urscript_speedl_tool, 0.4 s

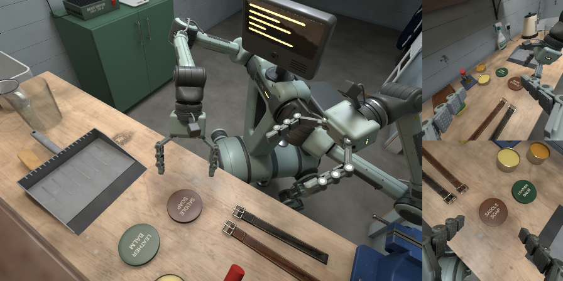R -30 516 332, -1 87 -49, -100 0 1, 116. L 162 347 258, -85 41 -34, -34 9 94, 116. Camera 601, 5 75 66, 100 -7 0

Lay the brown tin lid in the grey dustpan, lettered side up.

speedl(in_tool([0.024, 0.000, 0.102, -0.06, -0.14, 0.18]), a=5) # right
rq_move(0) # right
speedl(in_tool([0.000, 0.000, 0.000, 0.00, 0.00, 0.00]), a=5) # left
rq_move(0) # left
